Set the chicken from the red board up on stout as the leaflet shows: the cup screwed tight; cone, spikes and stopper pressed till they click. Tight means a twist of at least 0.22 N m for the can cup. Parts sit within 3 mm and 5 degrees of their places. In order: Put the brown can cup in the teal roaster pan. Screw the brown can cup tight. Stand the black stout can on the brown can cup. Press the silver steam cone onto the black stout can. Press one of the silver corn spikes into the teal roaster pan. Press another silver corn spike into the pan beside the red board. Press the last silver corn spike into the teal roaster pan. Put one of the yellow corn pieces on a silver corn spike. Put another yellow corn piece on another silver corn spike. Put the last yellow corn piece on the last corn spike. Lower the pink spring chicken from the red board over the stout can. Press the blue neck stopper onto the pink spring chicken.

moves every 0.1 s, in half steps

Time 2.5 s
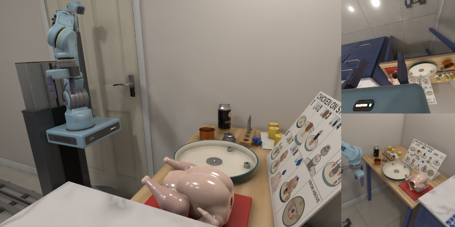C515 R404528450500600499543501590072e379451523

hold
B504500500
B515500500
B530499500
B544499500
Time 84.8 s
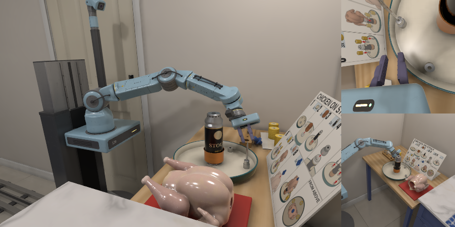C515 R570581437510573433412538529023e499526515

R513500532530566433500
R513500534534566433500
R513500534542564439503e494480502
R515498536547564443500
R515498538549568451500
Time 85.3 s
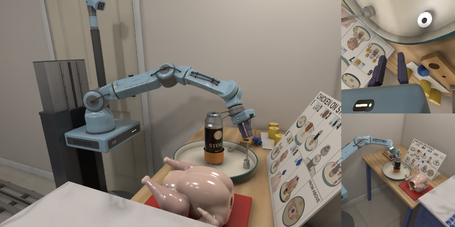C515 R574581446521587454479550584026e497521516

R513498540551572457500
R511498538551576465500
R511496538549580469500
R513498540545582473500
R513498540541584475503
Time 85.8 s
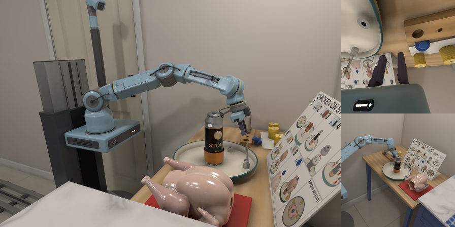C515 R577580457525594479556504583026e497520513

R515498538539586473500
R515498538539584469500e501492532
R517498536541582467500
R517498536543580465500
R517498534549576465500
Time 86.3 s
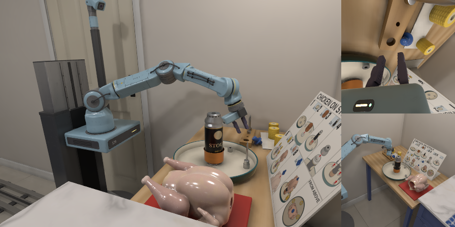C515 R582580468542590491590459512029e497518520

R517500534555574467500
R515500532561572472500
R515502534565570478503e498494510
R513500528566570484500e502502508
R513502526566570490500
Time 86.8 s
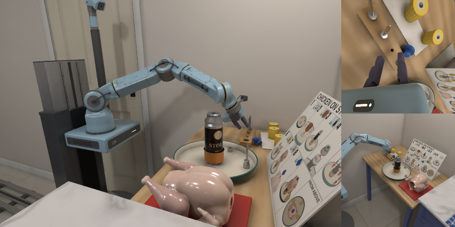C515 R586580476560580506559460430032e496515524

R509502524562568496500
R509502524558564502500
R507502522546552503500
R506500518532538503500
R504500514518522502500
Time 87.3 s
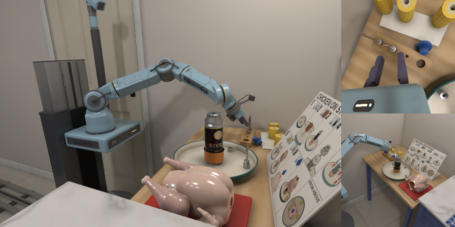C515 R588580482564577509517498401032e496515527

R502500510508510502500
R500500506
hold
hold
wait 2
R504510502
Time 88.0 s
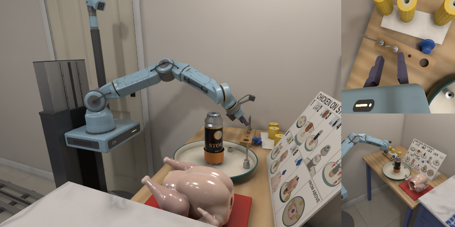C515 R588580483563577509514500401032e496515528

R510520502500500498490
R516528506
R522530511500500500485
R522526511
R516520508500500500497
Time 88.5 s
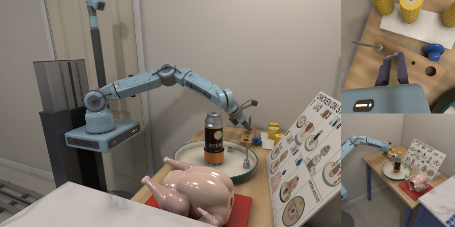C515 R593587485563577509514500401016e498522527

R508510506
R502504506
hold
R500502504
R500502502500500500487
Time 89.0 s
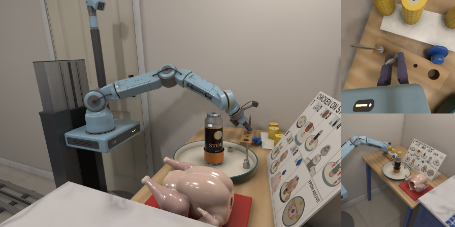C515 R593588486564576509514500401012e499523528

hold
hold
hold
hold
hold
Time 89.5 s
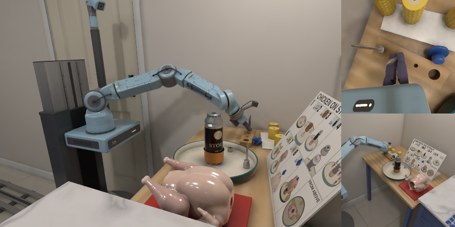C515 R593588487564576509514500401004e498523528

R502480500e500496504
R500454500e496482508
R498420500500502500500
R496398496500504500500
R494378492500506500500
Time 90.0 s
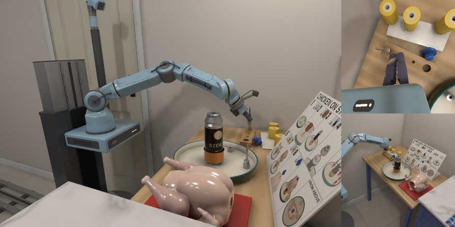C515 R593573486564576508513500401004e496516529

R490372490500506500500
R490372490500506500500e480452497
R486376486500508500500
R471388471500508500500
R451398453500508500500
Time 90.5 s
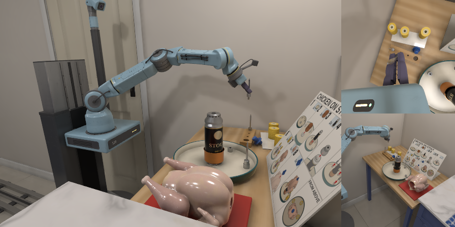C515 R588539482564577504506500400004e490501528

R432428434500508500500
R416460422500510500500
R410484418500508500500e468452487
R408494416500508502500
R406500414500508502500
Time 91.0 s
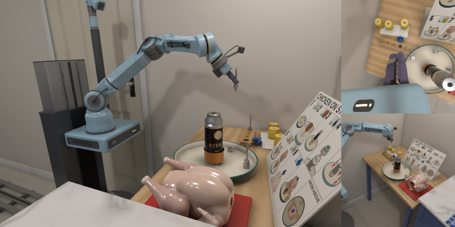C515 R566528461564577499498500400004e480486524

R406502414500508500500
R406500414500506500500
R404500411500506500500e473476457
R404500411500508500500
R410506418500508502500
